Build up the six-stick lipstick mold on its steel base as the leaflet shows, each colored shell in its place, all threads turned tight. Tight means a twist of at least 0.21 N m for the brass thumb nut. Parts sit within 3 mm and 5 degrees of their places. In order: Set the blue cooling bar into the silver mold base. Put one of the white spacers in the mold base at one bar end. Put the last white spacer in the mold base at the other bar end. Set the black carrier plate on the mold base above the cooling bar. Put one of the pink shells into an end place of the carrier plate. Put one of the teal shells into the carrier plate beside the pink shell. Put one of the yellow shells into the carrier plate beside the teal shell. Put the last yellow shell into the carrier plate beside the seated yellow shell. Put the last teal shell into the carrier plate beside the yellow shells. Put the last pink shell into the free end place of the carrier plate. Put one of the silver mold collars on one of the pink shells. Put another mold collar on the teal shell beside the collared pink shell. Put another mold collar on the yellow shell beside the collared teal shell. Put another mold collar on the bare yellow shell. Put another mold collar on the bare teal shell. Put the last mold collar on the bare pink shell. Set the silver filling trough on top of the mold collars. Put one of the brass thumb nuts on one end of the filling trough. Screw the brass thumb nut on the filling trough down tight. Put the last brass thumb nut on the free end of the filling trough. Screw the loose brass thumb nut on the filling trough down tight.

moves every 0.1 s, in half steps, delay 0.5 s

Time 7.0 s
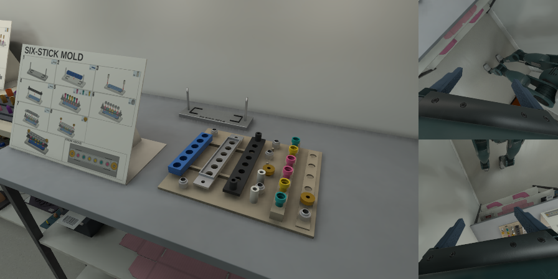C532 R501487236500600500413500550110e547450179 L408567313532591473510469406110e332500283

L499502503 B519526437
B521528431
B523530425
B525532421
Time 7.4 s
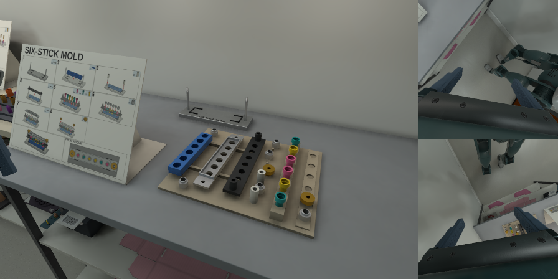C532 R502487236500600500418500557110e543450175 L416567320530591471501469405110e338500297

B526534418
B526535416
B526534415
B527534414
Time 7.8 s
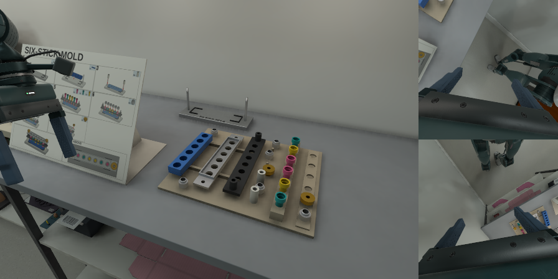C532 R505487234500600500432500573110e530450165 L438567334523591465482469407110e360500331

B527535414
B526534417
B525532420
B523531424
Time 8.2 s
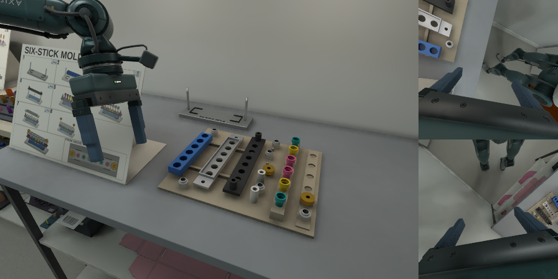C532 R508487231500600500451500587110e516450158 L466567345514591460460469414110e390500360

B522529428
B520527434
B518525440
B515522447
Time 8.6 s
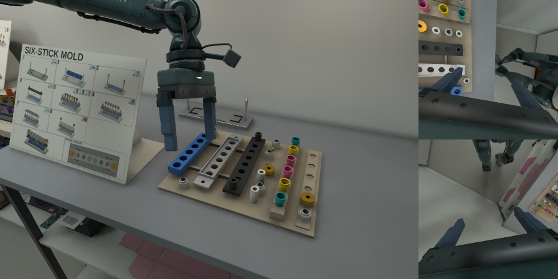C532 R510487227500600500474500596110e500450154 L497567348504591458440468426110e427500381

B513519455
B511515463
B509512471
B506508481
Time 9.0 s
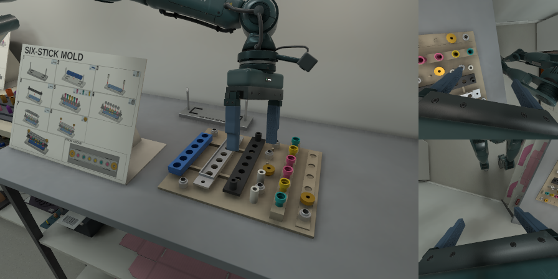C532 R511487224500600500492500600110e490450154 L520567345496591458428469438110e452500390

B503504490
hold
hold
hold
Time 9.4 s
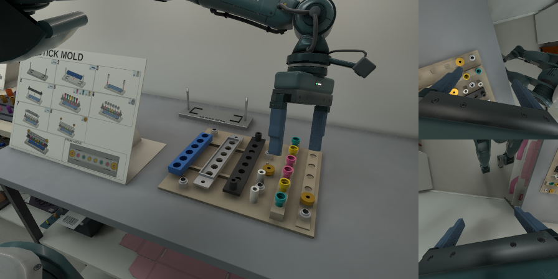C532 R511487222500600500505500600110e481450155 L537567340491591459420469449110e476500394

hold
hold
E509503
E533511
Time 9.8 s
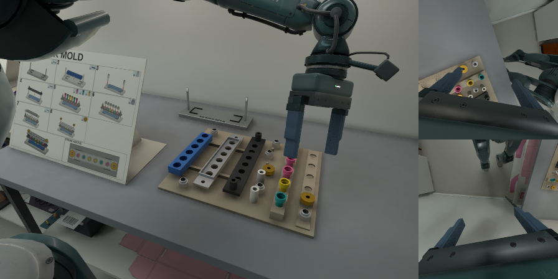C532 R512487221500600500509500600110e478450156 L542567338489591460418469452110e482500394

E566523
E600535
E625543
E636547
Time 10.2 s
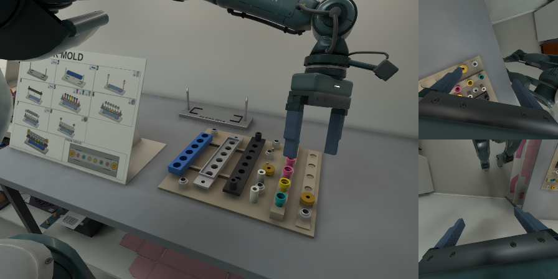C532 R511487221500600500509500600110e478450156 L541567338489591460418469452110e482500394

E631545
E611539
E577527
hold
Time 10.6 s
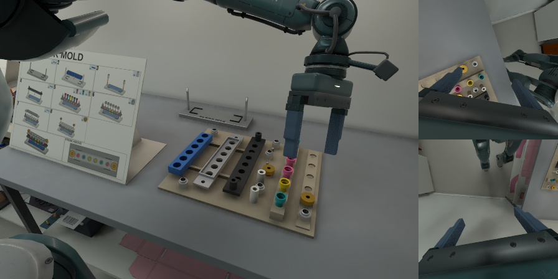C532 R511487221500600500509500600110e478450156 L541567338489591460418469452110e482500394

hold
hold
hold
hold
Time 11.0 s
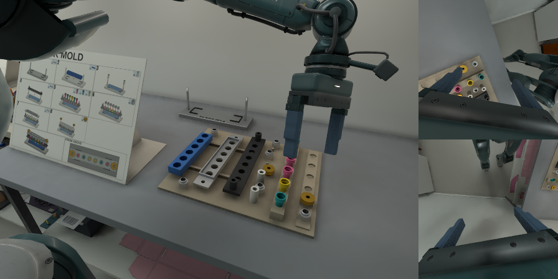C532 R511487221500600500509500600110e478450156 L541567338489591460418469452110e482500394

hold
hold
hold
L496504505501494502500
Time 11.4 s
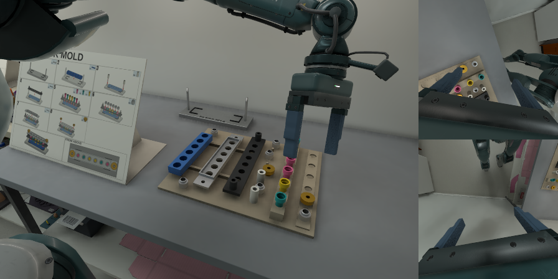C532 R511487221500600500509500600110e478450156 L541567338489591460418469452110e482500394

L489512513501484506500
L479520525503472510500
L471528536505460513500
L462532543507448517500
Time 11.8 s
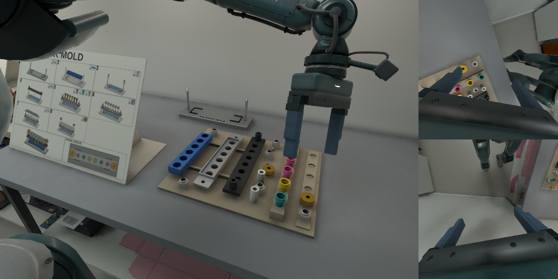C532 R511487221500600500509500600110e478450156 L541567338489591460418469452110e482500394

L453536552508438520500
L442536562511430521500
L436534568514426522500
Re500500500 L429528571514422522500e427470507
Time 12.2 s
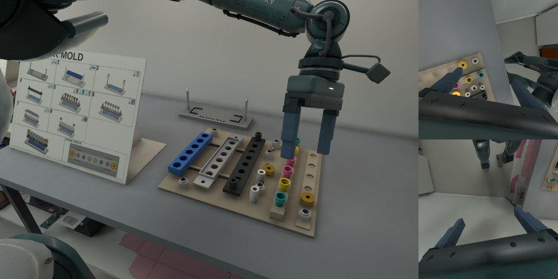C532 R512487221500600500509500600110e478450156 L539570342490591460428466440110e477500396

L423522577517416523500e428456502
L421514578518416522500e431446498
L421506578519416519500e437440492
L424498574520420517500e448436487
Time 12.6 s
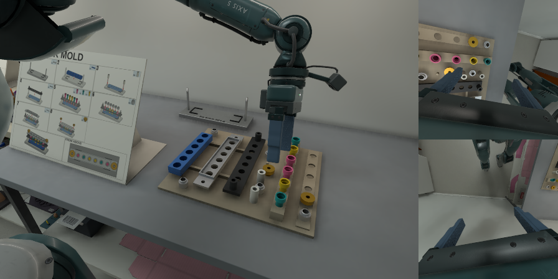C532 R512487221500600500509500600110e478450156 L528577353495593463467463413110e464497399

L427490568521426514500e455434483
L435484561520432512500e465434480
L443478555518438509500e473436478
L450478547517446507500e482442478
